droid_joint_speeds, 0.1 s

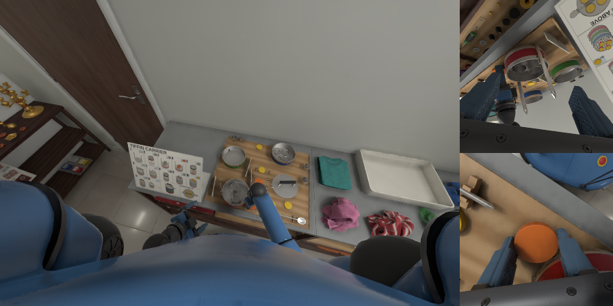R joints -23 -10 96 0 -86 -9, 345 -107 21, 0 -1 -100, -52 85 0, 55. L joints 10 -59 144 31 -54 -85, 233 148 221, 59 -32 -74, 76 52 38, 94. Torso joints 805. Base. Camera 100 5 918, 55 4 -84, 7 -100 0

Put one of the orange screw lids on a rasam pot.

[0.00, -0.06, 0.46, 0.00, -0.41, 0.00, 0.52, 0.01, -0.01, 0.00, 0.01, 0.00, -0.02, 0.00, 0.000, 0.000, 0.000, 0.00]
